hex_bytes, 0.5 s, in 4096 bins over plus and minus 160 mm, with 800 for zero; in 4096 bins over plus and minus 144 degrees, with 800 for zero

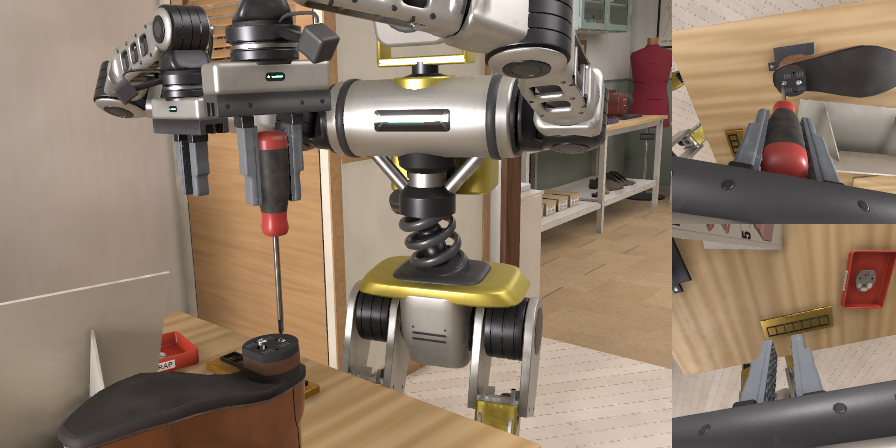R -200 138 908, 0 100 0, -73 0 69, 16. L -65 103 636, 0 100 -1, -90 0 -43, 29. Base. Camera 470, -1 21 98, 100 4 0

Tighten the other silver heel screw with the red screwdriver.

800800800800800800DAA82386878E8087FE480FF7800800800
